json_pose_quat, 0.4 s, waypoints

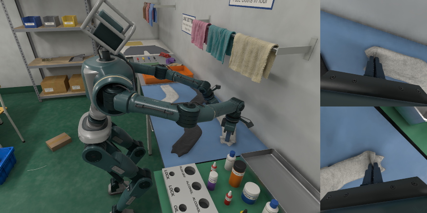R 598 -293 819, -1 -1 -100, -65 -76 1, 4. L 679 -13 821, 53 2 -85, 5 -100 1, 3. Base. Camera 79 -937 1472, 20 83 -52, 97 -23 0
{"right": {"position": [0.598, -0.293, 0.819], "rotation": [0.005, 0.937, -0.348, -0.002], "gripper": 0.004}, "left": {"position": [0.679, -0.013, 0.821], "rotation": [0.003, -0.961, -0.024, -0.274], "gripper": 0.003}, "base": [0.000, 0.000, 0.000]}

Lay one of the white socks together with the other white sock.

{"right": {"position": [0.538, -0.206, 0.895], "rotation": [0.005, 0.929, -0.371, -0.004], "gripper": 0.005}, "left": {"position": [0.612, 0.016, 0.900], "rotation": [-0.001, -0.980, 0.000, -0.200], "gripper": 0.005}}
